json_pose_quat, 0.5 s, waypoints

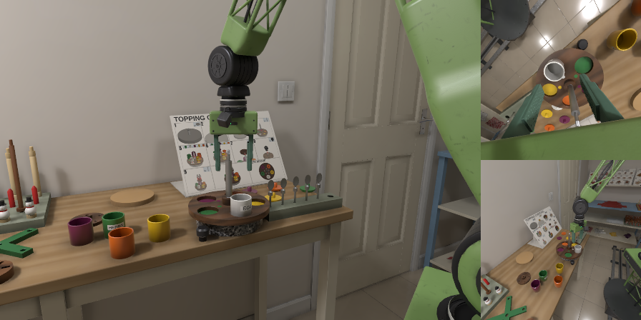R 607 -70 173, 0 0 -100, 77 64 0, 66. Base. Camera 121 526 376, 60 -77 -23, -79 -61 0
{"arm": {"position": [0.607, -0.070, 0.173], "rotation": [0.001, 0.426, 0.905, 0.001], "gripper": 0.066}, "base": [0.000, 0.000, 0.000]}

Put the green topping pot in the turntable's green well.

{"arm": {"position": [0.688, -0.003, 0.157], "rotation": [-0.002, 0.489, 0.872, 0.000]}}
